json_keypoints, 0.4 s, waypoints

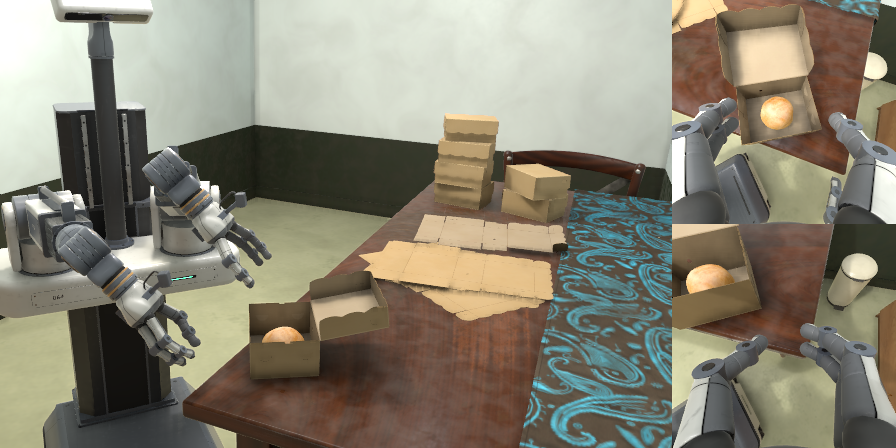R 640 23 85, 38 60 -70, 84 -54 0, 35, tips 0 -27 145, 12 26 147, -12 26 146. L 580 172 192, 36 57 -74, 85 -53 0, 103, tips 0 60 145, 12 -59 146, -12 -60 146. Camera 1625 -199 652, -84 44 -32, 45 89 3
{"right": {"points": [594.1, -48.8, 169.6, 616.8, 38.1, 85.4, 663.7, 8.3, 85.5], "thumb": [0.0, -26.7, 145.3], "index": [11.5, 25.9, 146.5], "middle": [-11.5, 25.9, 146.4]}, "left": {"points": [537.8, 103.7, 281.7, 632.3, 139.2, 192.5, 528.5, 204.2, 192.4], "thumb": [0.0, 59.9, 145.2], "index": [11.5, -59.5, 146.4], "middle": [-11.5, -59.9, 146.2]}}

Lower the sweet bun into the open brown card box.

{"done": true}
